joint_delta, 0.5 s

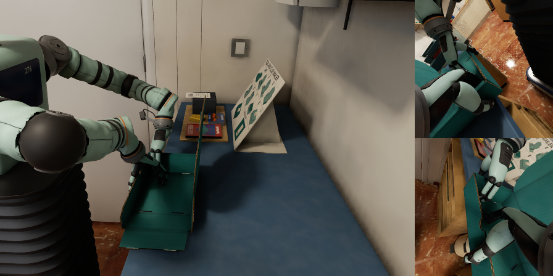R joints 84 43 -94 117 65 -64 83, 398 -18 881, -10 -9 -99, 74 66 -13, 81, tips 13 -6 103, 18 89 104, 3 90 105. L joints 48 47 -48 107 105 -81 -13, 413 102 881, 0 7 -100, 3 100 7, 26, tips 13 -25 103, 18 -63 105, 4 -64 105. Torso joints 267. Base. Camera 578 -764 1382, -1 91 -42, 100 2 2

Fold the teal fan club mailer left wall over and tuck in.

R503490490477532502485499t500501501i500500500m496495502 L457507544491541538421495t500500500i500505500m500504499 B500500500
